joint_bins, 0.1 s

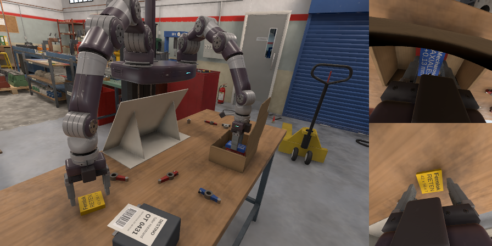R joints 61 58 50 43 0 29 -39, 270 -566 40, -1 1 -100, -37 -93 -1, 81. L joints -21 60 43 45 0 32 23, 487 23 59, 0 0 -100, 5 -100 0, 54. Torso joints 843. Base. Camera 740 -794 463, -52 77 -36, 81 58 7

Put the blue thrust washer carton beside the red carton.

128 132 126 126 128 127 128 220 128 132 127 126 127 128 129 120 128 128 128 128
